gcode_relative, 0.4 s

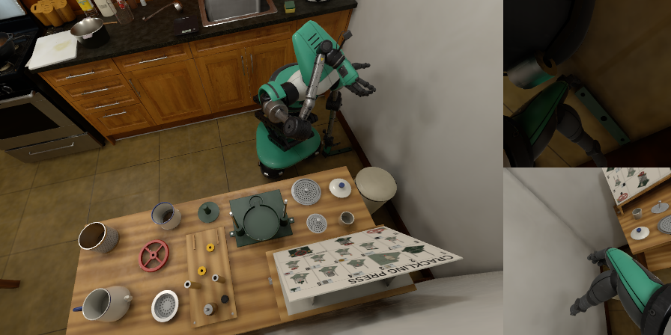R 451 73 1102, 37 86 -37, 84 -47 -27, 96, tips 15 -12 123, 21 106 124, 4 106 125, -13 107 122, -28 104 102. L 217 366 71, 25 75 -62, 19 59 79, 96, tips 15 36 107, 21 -130 107, 4 -130 108, -13 -131 104, -31 -125 83. Base. Camera 918 -688 1762, -47 18 -86, 49 87 -9

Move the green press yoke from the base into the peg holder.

M100 (base) 1.1 4.3 0.0
